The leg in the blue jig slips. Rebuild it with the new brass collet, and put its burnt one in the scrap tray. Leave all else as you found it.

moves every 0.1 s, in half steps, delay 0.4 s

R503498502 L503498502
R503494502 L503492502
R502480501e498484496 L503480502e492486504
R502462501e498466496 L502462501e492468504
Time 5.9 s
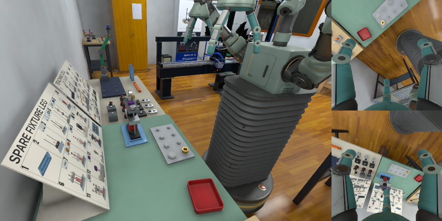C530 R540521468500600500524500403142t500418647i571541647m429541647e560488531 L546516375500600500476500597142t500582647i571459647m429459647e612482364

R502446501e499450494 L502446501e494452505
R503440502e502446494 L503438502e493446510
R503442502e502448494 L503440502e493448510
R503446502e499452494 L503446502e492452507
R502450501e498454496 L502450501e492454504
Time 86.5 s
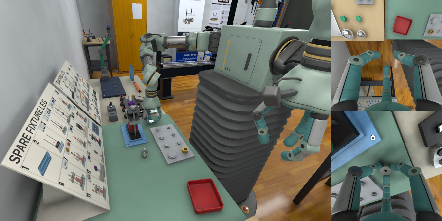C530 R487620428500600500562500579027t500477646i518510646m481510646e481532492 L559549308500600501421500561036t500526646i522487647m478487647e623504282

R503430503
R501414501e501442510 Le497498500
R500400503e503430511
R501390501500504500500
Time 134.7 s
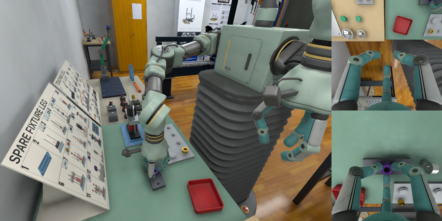C530 R495618345500600500514500599023t500480645i518510646m483509646e500536412 L559549308500600501421500561036t500526646i522487647m478487647e623504282

hold
R501494504
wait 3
Rt500505498i492495497m508496497
Rt500501499i498499499m502499499
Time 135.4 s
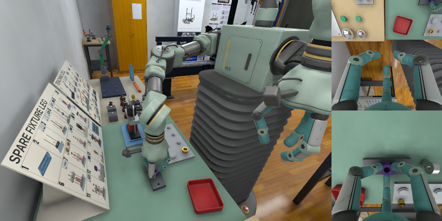C530 R496618345500600500514500599023t500480645i518510646m483509646e500536413 L559549308500600501421500561036t500526646i522487647m478487647e623504282

Rt500499500i501500500m499500500
Rt500498500i502501500m498501500
Rt500497500i503502500m497502500
Rt500495500i504503500m495503500
Rt500489501i509506500m490506501
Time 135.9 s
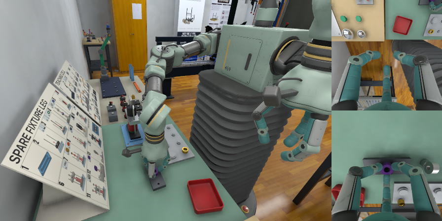C530 R496618345500600500514500599025t500479646i519510647m483510646e500536413 L559549308500600501421500561036t500526646i522487647m478487647e623504282

Rt500490501i508505500
Ri506504500m493504500
Rt500497500
hold
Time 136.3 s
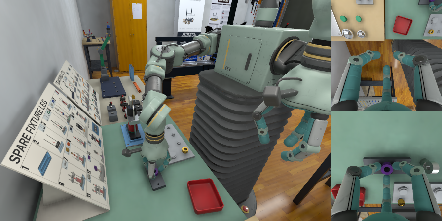C530 R496617345500600500514500599035t500475646i523513647m478512646e500536413 L559549308500600501421500561036t500526646i522487647m478487647e623504282

Rt500499500i501500500
R501490504
R501472504
R500446503
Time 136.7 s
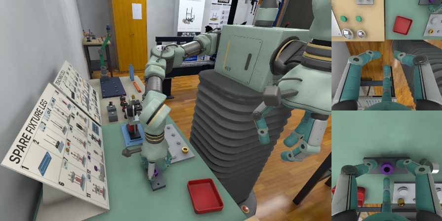C530 R496617345500600500514500599053t500466646i530518647m470517646e500536413 L559549308500600501421500561036t500526646i522487647m478487647e623504282

R500418503
R501398504
R500386508500502500500
R497382517500506500500
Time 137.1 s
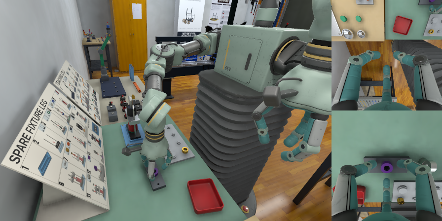C530 R496614345500600500514500599054t500465646i530517647m470517646e499533413 L559549308500600501421500561036t500526646i522487647m478487647e623504282

R488380531500514500500
R478386549501524499500
R466398571501534499500
R459414593500546497500e459454584
